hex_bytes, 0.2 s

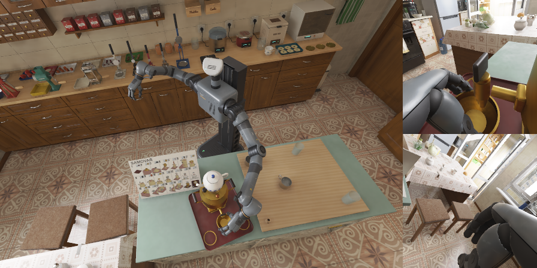R -550 894 1045, -12 98 -14, -65 -18 -74, 28, tips 17 25 123, 26 69 125, 6 69 124, -13 40 66. L 46 1178 233, -46 86 21, 44 2 90, 86, tips 17 6 124, 28 -96 125, 6 -97 126, -14 -43 56. Base. Camera 1238, -6 80 60, 100 8 0

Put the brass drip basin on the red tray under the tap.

800800800800800800B638008008008008008008008008008008008007E57FC8428047E9803427800800800800800800800800800800800800800800800
